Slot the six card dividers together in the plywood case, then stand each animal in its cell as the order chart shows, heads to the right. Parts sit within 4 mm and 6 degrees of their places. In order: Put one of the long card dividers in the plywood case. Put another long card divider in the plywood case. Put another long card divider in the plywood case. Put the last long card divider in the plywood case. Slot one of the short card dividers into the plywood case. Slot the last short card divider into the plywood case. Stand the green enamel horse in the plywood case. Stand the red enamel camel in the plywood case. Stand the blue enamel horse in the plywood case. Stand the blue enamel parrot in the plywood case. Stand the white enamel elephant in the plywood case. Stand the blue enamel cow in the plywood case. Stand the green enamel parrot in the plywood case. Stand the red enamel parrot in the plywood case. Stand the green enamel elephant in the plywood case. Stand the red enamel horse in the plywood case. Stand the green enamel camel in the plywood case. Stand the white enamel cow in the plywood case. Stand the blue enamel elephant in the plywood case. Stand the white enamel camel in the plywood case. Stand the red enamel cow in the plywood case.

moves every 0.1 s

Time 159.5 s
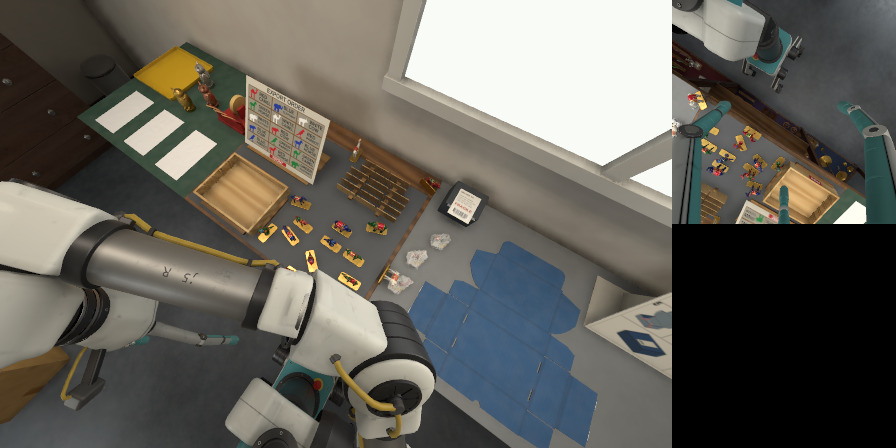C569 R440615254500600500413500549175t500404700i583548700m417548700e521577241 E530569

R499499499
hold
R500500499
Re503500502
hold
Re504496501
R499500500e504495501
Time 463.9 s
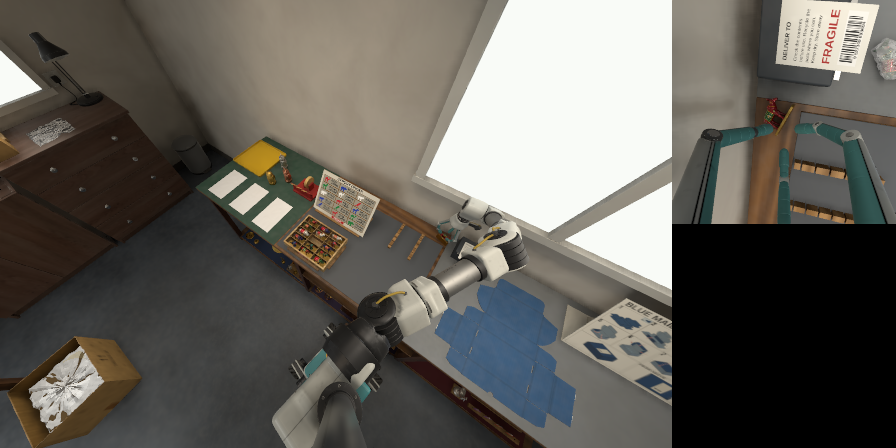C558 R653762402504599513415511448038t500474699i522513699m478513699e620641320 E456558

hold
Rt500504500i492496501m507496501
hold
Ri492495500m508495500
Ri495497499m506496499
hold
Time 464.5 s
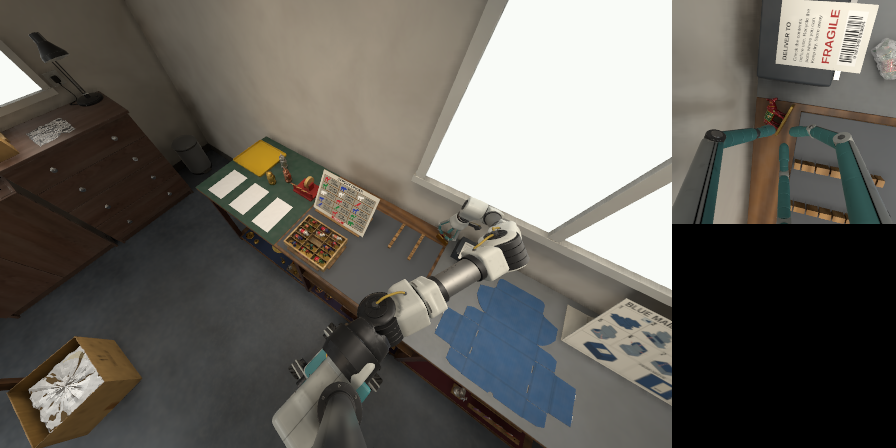C558 R653762402505599513415511448022t500478699i513508700m486508700e620641320 E456558

Rm502499500
hold
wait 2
R498507499501500500500
R498516500501499500500
R498524500502499500500
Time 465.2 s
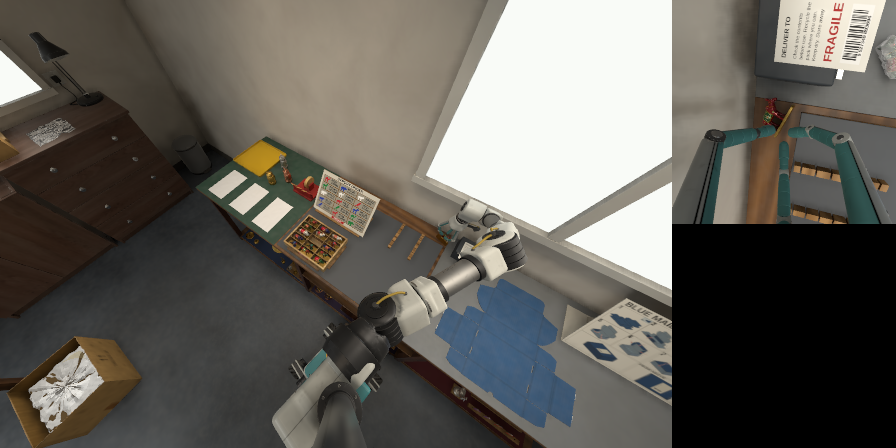C558 R652766402504599514416511447020t500478699i512507699m488507700e621642321 E456558

R498527502502498500500
R499526501
R499522502
R500516502
R501510502
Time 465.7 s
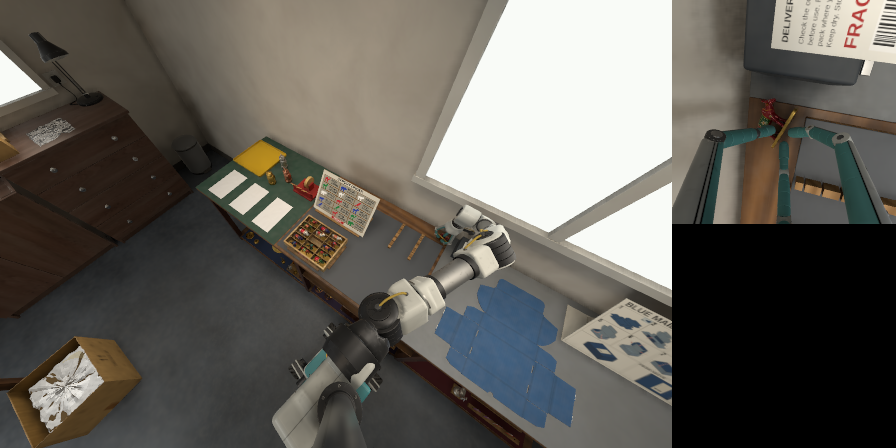C558 R653776404504599515416512446020t500478699i512507699m488507700e619650324 E456558

R501505500
hold
hold
hold
Rt500507501i498499500m502499500
hold
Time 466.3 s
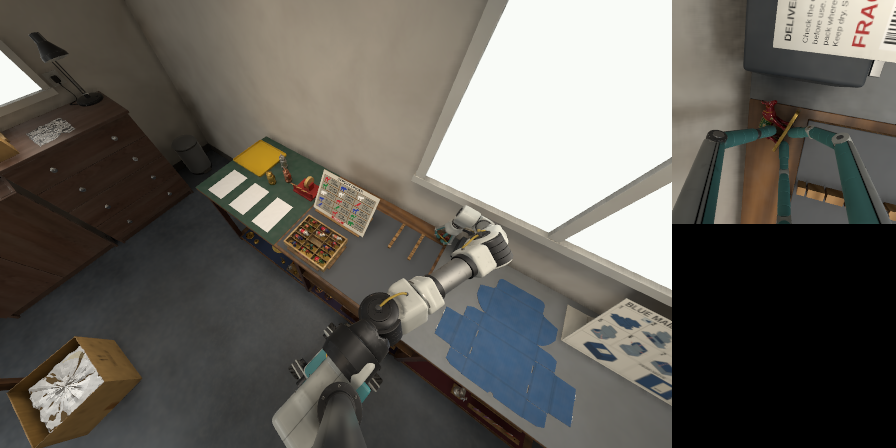C558 R654777404504599515416512446016t500482700i511507699m489506700e619651325 E456558

Rt500508500i498499500
Rt500510499i499499500
Rt500510499
Rt500508499
Rt500511497m500499500
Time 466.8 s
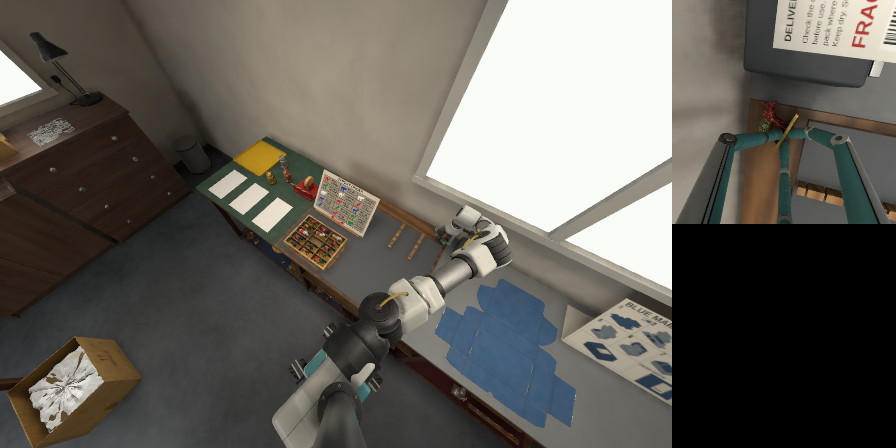C558 R654777404504599515416512446009t500492700i510507700m490507700e619651325 E456558

Rt500513496i499497500m501497500
Rt500514496i499495500m501495500
Rt500514495i498492499m501492499
Rt500514494i498489498m501489498
Rt500512494i498487497m502487496
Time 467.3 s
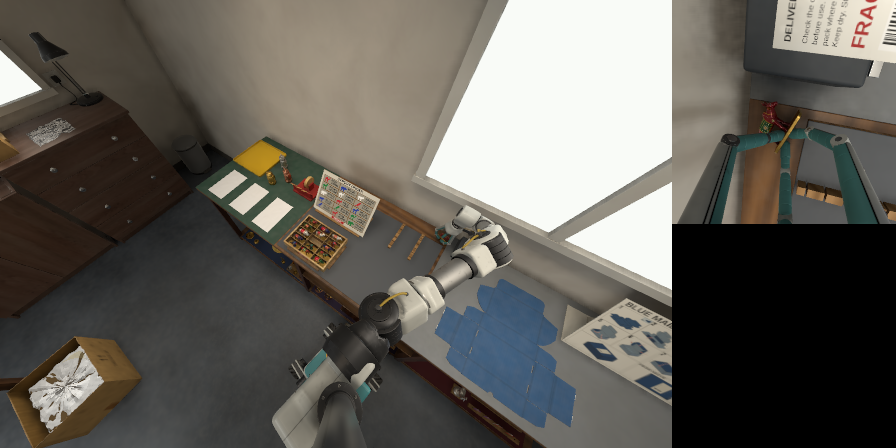C558 R654777404504599515416512446007t500495699i510508700m490508700e619651325 E456558

hold
hold
hold
R497497498
R496497498
hold
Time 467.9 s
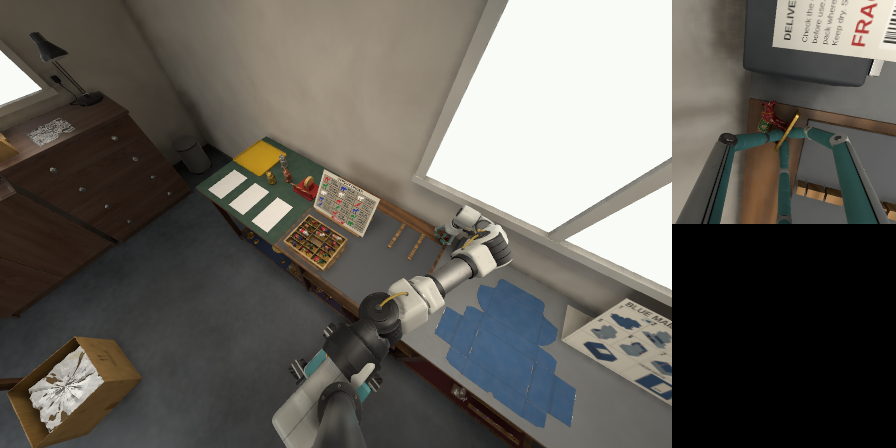C558 R653777404504599515416512446007t500493699i510506700m490506699e619651325 E456558

hold
hold
R497493497
R497487496
R497476494
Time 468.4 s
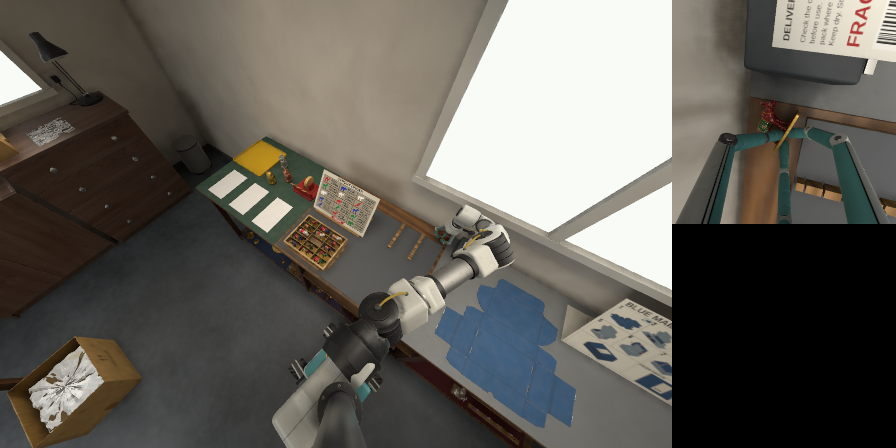C558 R653775403504599515417512446007t500493699i510506700m490506699e619650324 E456558

R497468493
R497462492
R497460493
R497463493e503485489
R497468494e503491491
